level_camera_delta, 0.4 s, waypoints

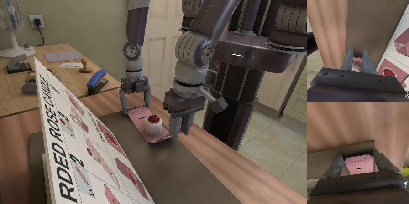R -48 402 636, 7 99 -13, 87 0 50, 88. L 87 324 401, -2 100 2, -87 -1 -50, 29. Base. Camera 434, 3 51 86, 100 -5 0

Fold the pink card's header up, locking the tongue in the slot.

R500497500483500490496 L466477558502500500497 B500500500
